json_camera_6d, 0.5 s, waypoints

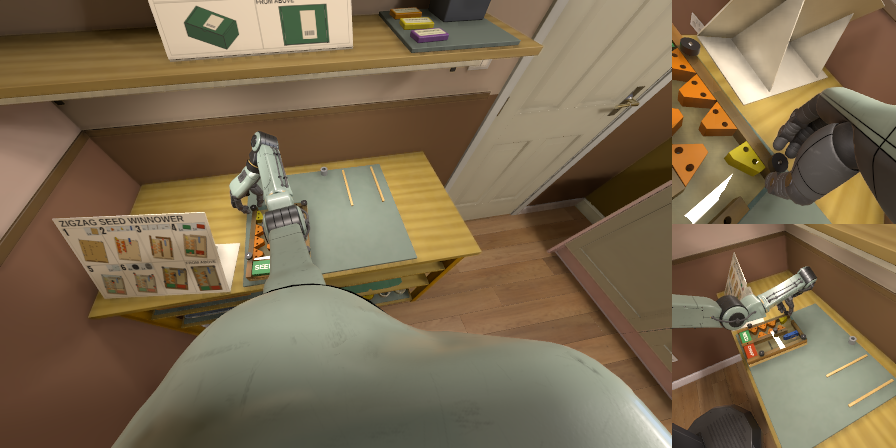R -331 -71 889, 0 55 84, -87 42 -27, 30, tips 20 31 149, 30 80 150, 8 81 150, -13 48 80. Base. Head -20 57. Camera 781, 0 -55 -84
{"arm": {"position": [-0.331, -0.071, 0.889], "rotation": [0.495, 0.725, -0.479, -0.869, 0.416, -0.269], "gripper": 0.030, "thumb": [0.020, 0.031, 0.149], "index": [0.030, 0.080, 0.150], "middle": [0.008, 0.081, 0.150], "ring": [-0.013, 0.048, 0.080]}, "base": [0.000, 0.000, 0.000], "head": [-0.350, 0.990]}

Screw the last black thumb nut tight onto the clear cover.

{"arm": {"position": [-0.331, -0.072, 0.889], "rotation": [0.482, 0.732, -0.480, -0.876, 0.403, -0.266], "gripper": 0.019, "thumb": [0.020, 0.037, 0.149], "index": [0.030, 0.075, 0.150], "middle": [0.008, 0.076, 0.150], "ring": [-0.013, 0.048, 0.079]}, "base": [0.000, 0.000, 0.000], "head": [-0.350, 0.990]}
